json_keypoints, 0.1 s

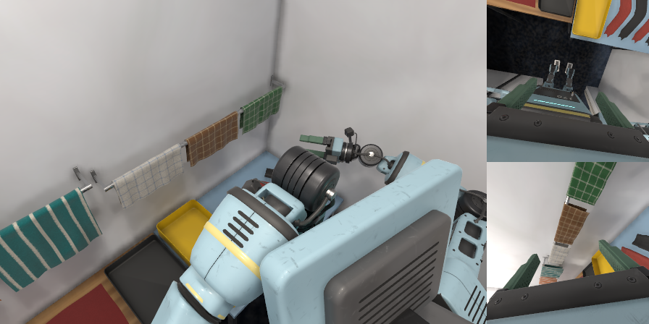R 566 -458 424, 90 43 -12, 12 -49 -87, 110. L 298 -21 586, 0 0 -100, 0 -100 0, 110. Base. Camera 156 241 1099, 51 -50 -70, -69 -73 2
{"right": {"points": [458.7, -508.8, 438.5, 558.8, -426.0, 480.3, 573.9, -489.4, 367.9]}, "left": {"points": [298.5, -21.3, 705.9, 298.5, -86.3, 585.9, 298.5, 43.7, 585.9]}, "base": [0.0, 0.0, 0.000]}

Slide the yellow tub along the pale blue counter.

{"right": {"points": [472.0, -500.4, 420.4, 580.2, -439.2, 476.7, 585.0, -469.6, 350.4]}, "left": {"points": [298.4, -21.3, 705.9, 298.4, -86.3, 586.0, 298.4, 43.7, 585.9]}}
